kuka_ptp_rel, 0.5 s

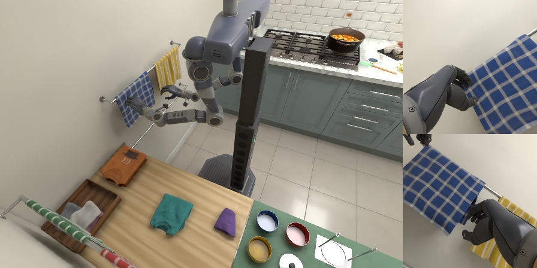R joints -40 -2 9 61 -150 -40 155, 516 -23 1000, 83 18 -53, 52 11 85, 29, tips 15 25 124, 21 69 125, 4 69 125, -12 69 122, -28 71 109. L joints 37 -9 -12 91 107 -37 -109, 529 251 1126, 84 -14 -52, -52 9 -85, 29, tips 15 -25 124, 21 -69 125, 4 -69 125, -13 -69 122, -27 -71 109. Torso joints 828. Base. Camera -296 891 1899, 33 -57 -75, -89 -44 -6

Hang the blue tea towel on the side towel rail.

R: PTP_REL {A1 -0.47, A2 -5.96, A3 -3.38, A4 8.85, A5 8.21, A6 1.46, A7 -7.43}
R: GRIP(29.0)
L: PTP_REL {A1 0.25, A2 -4.47, A3 3.75, A4 5.97, A5 -5.53, A6 -3.90, A7 5.70}
L: GRIP(29.6)
